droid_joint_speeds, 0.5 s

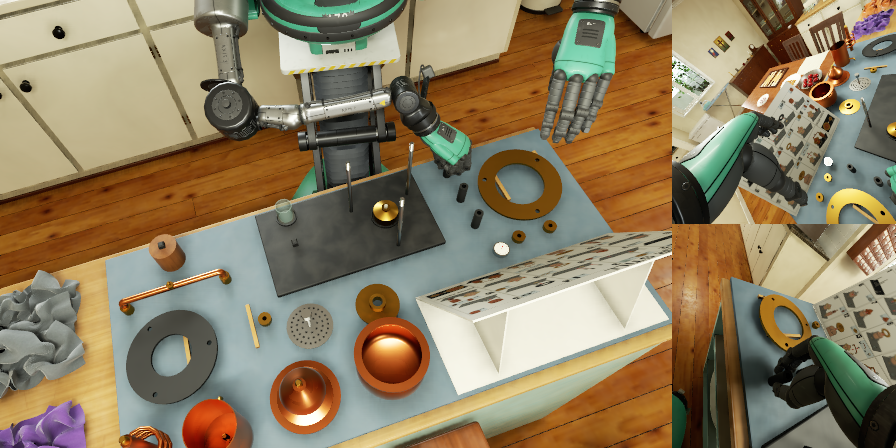R joints 68 6 -86 100 46 -62 32, 346 207 45, 1 1 -100, 45 89 1, 10, tips 15 32 124, 24 58 125, 6 57 125, -10 40 59, -21 40 53. L joints 86 78 -52 111 91 -75 11, 478 301 344, 13 -5 -99, -91 38 -14, 96, tips 15 12 123, 21 -106 124, 4 -106 125, -13 -107 122, -28 -104 102. Torso joints 310. Base. Camera 997 -41 929, -52 -1 -85, 9 99 -7

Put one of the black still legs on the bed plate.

[0.19, 0.04, 0.17, 0.09, 0.24, -0.16, -0.05, 1.00, 0.000, 0.002, -0.001, 0.000, 0.000, 0.000, 0.000, 0.000, 0.000, -0.002, 0.003, -0.006, -0.001, 0.002, -0.002, -0.01, 0.00, 0.00, 0.00, 0.00, 0.01, 0.00, 0.00, 0.000, 0.000, 0.000, 0.000, 0.000, 0.000, 0.000, 0.000, 0.000, 0.000, 0.000, 0.000, 0.000, 0.000, 0.000, 0.002, 0.000, 0.000, 0.000]
